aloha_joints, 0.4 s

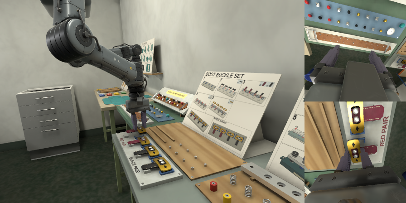R joints -10 24 -40 97 -31 -70 -20, 231 -127 853, 2 0 -100, -100 -7 -2, 33. L joints -13 -2 9 113 3 -100 -12, 350 303 1002, 0 0 -100, 0 -100 0, 94. Torso joints 674. Base. Camera 28 -944 1130, 31 93 -20, 94 -33 -7
[-0.225, -0.028, 0.159, 1.971, 0.050, -1.745, -0.209, 1.00, -0.182, 0.418, -0.701, 1.687, -0.534, -1.215, -0.349, 0.35, 0.674, 0.000, 0.000, 0.000]

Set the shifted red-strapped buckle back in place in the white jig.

[-0.225, -0.028, 0.159, 1.971, 0.050, -1.745, -0.209, 1.00, -0.198, 0.403, -0.720, 1.678, -0.484, -1.222, -0.311, 0.24, 0.674, 0.000, 0.000, 0.000]
